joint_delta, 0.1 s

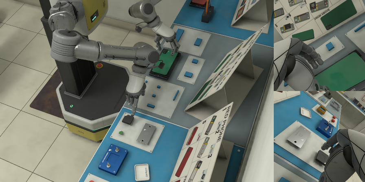R joints 108 75 -115 105 -101 93 -44, 564 -419 60, 2 -6 -100, 1 -100 6, 73, tips 9 -10 133, 16 112 134, 7 47 80, -11 43 71. L joints 89 27 -76 122 54 -101 111, 560 -91 82, 0 1 -100, -100 -2 0, 51, tips 13 -17 135, 25 -84 136, 7 -84 136, -11 -44 71. Torso joints 583. Camera 1024 -1226 1292, -31 55 -78, 91 42 -7

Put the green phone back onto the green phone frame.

R501501501500501502498500t500501500i500500500m500500500r500500500 L497547518546519492493520t498511499i500489500m500489500r500499500 T497
